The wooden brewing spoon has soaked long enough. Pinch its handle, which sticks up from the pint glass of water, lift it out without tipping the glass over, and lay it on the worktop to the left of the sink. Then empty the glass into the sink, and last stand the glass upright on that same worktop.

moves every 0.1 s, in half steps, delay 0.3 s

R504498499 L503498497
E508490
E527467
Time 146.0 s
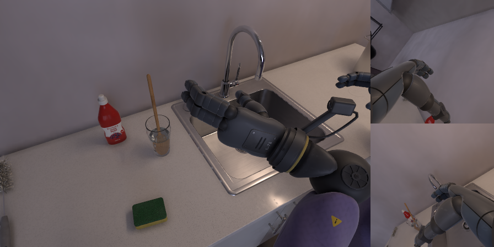C545 R603589355403517486486502599083t517489604i526592607m507592607e685624387 L510558317460507592587536535082t517511604i526408607m507408607e516605232

L504496499 E547442
E558429
E550439
hold
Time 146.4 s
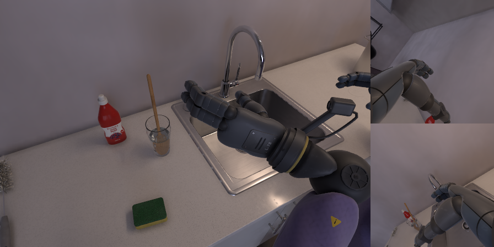C545 R603589355403518486486502599083t517489604i526592607m507592607e685624387 L510558317460507592587536535082t517511604i526408607m507408607e515606232

hold
hold
hold
hold
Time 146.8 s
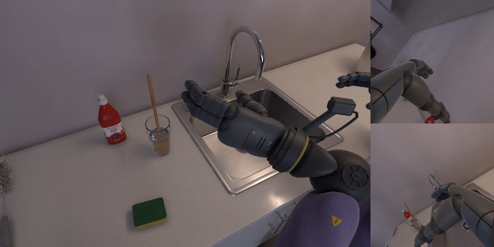C545 R603589355403518486486502599083t517489604i526592607m507592607e685624387 L510558317460507592587536535082t517511604i526408607m507408607e516605232

hold
hold
hold
L496496498
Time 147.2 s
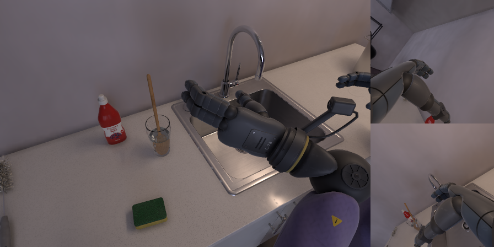C545 R603589355403518486486502599083t517489604i526592607m507592607e685624387 L510558317460507592587536535082t517511604i526408607m507408607e516605232

L482496497502498496500
L464496498503496494500
L450498497502494492500e496524516
L436502498502492487500e493532527
